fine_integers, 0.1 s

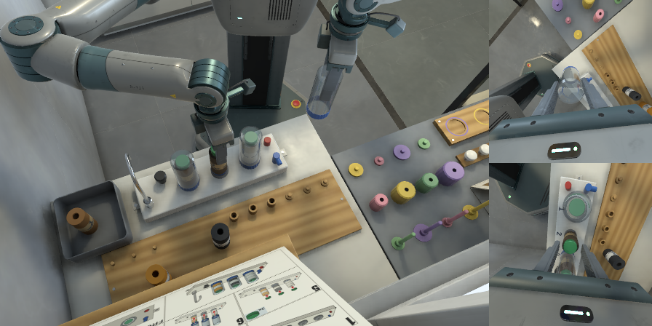R 512 -117 157, 0 0 -100, 92 38 0, 55. L 409 135 286, 0 0 -100, 99 -14 0, 57. Base. Camera 933 -56 964, -43 1 -90, -1 100 1
51226,-11743,15723,-17461,-26111,-35,5517,40863,13483,28630,23666,20635,5,5701,0,0,0

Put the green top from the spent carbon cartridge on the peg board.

51109,-11607,15756,-17461,-26116,-21,5518,40852,13499,28663,23670,20639,17,4550,0,6,2
